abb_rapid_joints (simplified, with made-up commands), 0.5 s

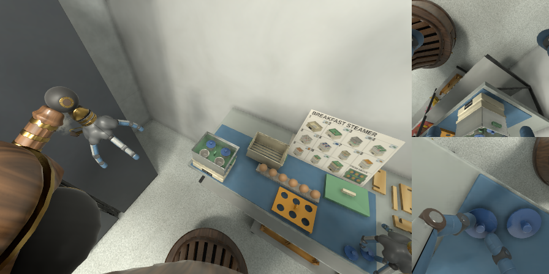R joints 105 96 -137 112 75 -44 -44, 277 -668 861, 0 0 -100, 57 82 0, 25, tips 0 -23 179, 146 0 157, 0 22 179, -146 0 157. L joints -74 -61 97 129 83 -103 -94, 419 476 1096, 9 -26 -96, 44 88 -20, 195, tips 0 110 179, 110 0 179, 0 -110 179, -110 0 179. Torso joints 454. Base. Camera 105 15 1691, 60 14 -79, 22 -98 0
T_ROB_R: MoveAbsJ [104.6,96.1,-137.5,112.1,75.3,-44.1,-44.2], v10, fine, tool0;
T_ROB_R: g_MoveTo 25.1;
T_ROB_R: Set_thumb [0.0,-22.6,179.2];
T_ROB_R: Set_index [146.2,0.1,157.4];
T_ROB_R: Set_middle [0.1,22.1,178.7];
T_ROB_R: Set_ring [-146.0,-0.2,157.5];
T_ROB_L: MoveAbsJ [-74.5,-60.8,97.2,129.3,83.4,-103.2,-93.5], v10, fine, tool0;
T_ROB_L: g_MoveTo 195.4;
T_ROB_L: Set_thumb [0.0,109.8,178.8];
T_ROB_L: Set_index [109.8,0.0,178.8];
T_ROB_L: Set_middle [0.0,-109.8,178.8];
T_ROB_L: Set_ring [-109.8,0.0,178.8];
Set_torso [453.8];
Set_base [0.0,0.0,0.0];

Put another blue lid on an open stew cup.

T_ROB_R: MoveAbsJ [104.1,96.1,-138.2,111.8,74.9,-43.4,-43.6], v10, fine, tool0;
T_ROB_R: g_MoveTo 18.6;
T_ROB_R: Set_thumb [0.0,-17.6,178.2];
T_ROB_R: Set_index [145.5,0.1,158.0];
T_ROB_R: Set_middle [0.1,18.6,178.7];
T_ROB_R: Set_ring [-145.9,-0.2,157.6];
Set_base [-0.1,0.1,0.0];
